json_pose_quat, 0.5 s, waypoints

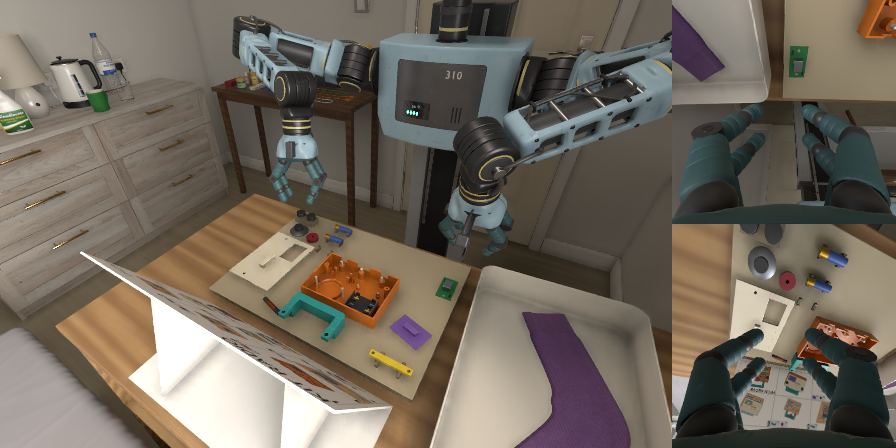R 410 -192 167, 23 9 -97, -34 94 1, 42, tips 19 -29 131, 19 30 131, -19 30 131, -19 -30 131. L 370 178 161, -39 0 -92, 1 -100 -1, 39, tips 19 26 132, 19 -30 132, -19 -30 132, -19 30 132. Base. Camera 914 242 563, -67 -45 -59, -53 85 -4
{"right": {"position": [0.410, -0.192, 0.167], "rotation": [0.122, -0.169, 0.978, 0.024], "gripper": 0.042, "thumb": [0.019, -0.029, 0.131], "index": [0.019, 0.030, 0.131], "middle": [-0.019, 0.030, 0.131], "ring": [-0.019, -0.030, 0.131]}, "left": {"position": [0.370, 0.178, 0.161], "rotation": [0.002, -0.980, -0.006, 0.197], "gripper": 0.039, "thumb": [0.019, 0.026, 0.132], "index": [0.019, -0.030, 0.132], "middle": [-0.019, -0.030, 0.132], "ring": [-0.019, 0.030, 0.132]}, "base": [0.000, 0.000, 0.000]}

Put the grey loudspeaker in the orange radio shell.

{"right": {"position": [0.380, -0.239, 0.089], "rotation": [0.181, -0.250, 0.950, 0.049], "gripper": 0.037, "thumb": [0.019, -0.027, 0.131], "index": [0.019, 0.027, 0.131], "middle": [-0.019, 0.027, 0.131], "ring": [-0.019, -0.027, 0.131]}, "left": {"position": [0.355, 0.151, 0.072], "rotation": [-0.002, -0.970, -0.005, 0.243], "gripper": 0.011, "thumb": [0.019, 0.015, 0.130], "index": [0.019, -0.015, 0.130], "middle": [-0.019, -0.015, 0.130], "ring": [-0.019, 0.015, 0.130]}}
